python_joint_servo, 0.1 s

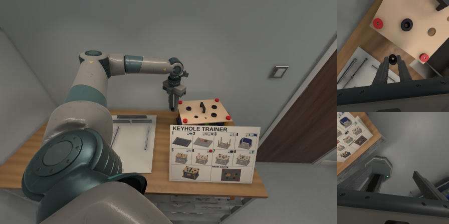R joints 130 47 -98 115 -57 98 -112, 467 -233 502, 0 0 -100, 0 -100 0, 128. L joints 98 70 -105 100 -89 82 36, 554 500 209, 0 0 -100, 11 -99 0, 24. Torso joints 836. Base. Head 47 41. Camera 112 64 720, 51 56 -66, 74 -68 0
right.servo_j([2.266, 0.826, -1.717, 2.014, -0.990, 1.702, -1.949])
right.gripper.move(0.128)
left.servo_j([1.705, 1.229, -1.832, 1.744, -1.551, 1.431, 0.620])
left.gripper.move(0.024)
torso.move(0.836)
base.move(0.000, 0.000, 0.000)
head.move(0.828, 0.715)

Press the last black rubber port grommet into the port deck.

right.servo_j([2.265, 0.827, -1.717, 2.015, -0.991, 1.701, -1.949])
left.servo_j([1.704, 1.089, -1.832, 1.708, -1.530, 1.423, 0.728])
left.gripper.move(0.000)
